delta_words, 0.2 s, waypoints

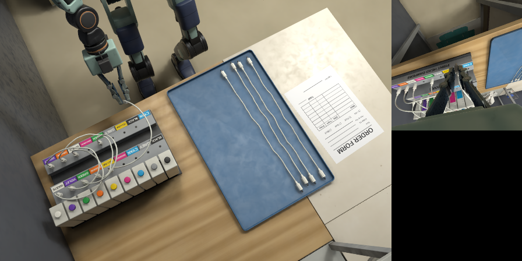R -231 1048 399, 23 85 -47, 91 -2 42, 12. Base. Camera 1160, 0 96 26, 100 0 0

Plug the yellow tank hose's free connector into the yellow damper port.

R left 10 down 9 near 26 tipnear 7 ccw 2 close 12 B500500500
